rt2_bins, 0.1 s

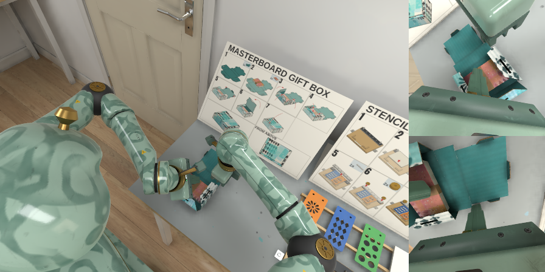R 525 -69 13, 5 -1 -100, 100 -3 6, 0. L 455 1 32, 56 -16 -81, -67 -66 -34, 0. Base. Camera 176 -185 748, 49 30 -82, 59 -81 6

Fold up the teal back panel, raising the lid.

0 128 128 130 127 131 128 255 128 128 128 128 128 128 255 128 128 128
